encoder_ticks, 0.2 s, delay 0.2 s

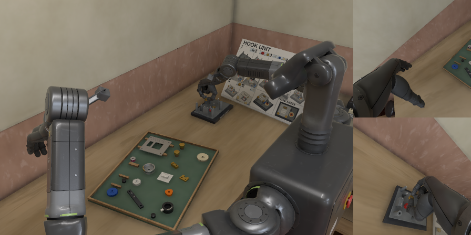R joints 90 64 -91 78 73 -53 27, 588 -453 88, 0 0 -100, 99 -12 0, 2, tips 18 33 106, 19 58 108, 7 44 67, -10 42 59, -22 41 54. L joints 88 57 -42 101 71 -105 33, 480 332 326, 0 0 -100, -100 0 0, 96, tips 15 12 123, 21 -106 124, 4 -106 125, -13 -107 122, -28 -104 102. Torso joints 288. Base. Camera -129 634 845, 53 -65 -55, -78 -63 -1
3074,2779,1014,2941,2884,1448,2358,2,18,33,106,19,58,108,7,44,67,-10,42,59,-22,41,54,3052,2697,1574,3202,2858,852,2420,96,15,12,123,21,-106,124,4,-106,125,-13,-107,122,-28,-104,102,288,0,0,2048

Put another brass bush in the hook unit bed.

3031,2788,1075,2742,3083,1469,2001,0,18,36,104,19,53,106,7,45,65,-10,43,58,-22,41,52,3052,2697,1574,3202,2857,852,2420,96,15,12,123,21,-106,124,4,-106,125,-13,-107,122,-28,-104,102,288,0,0,2048
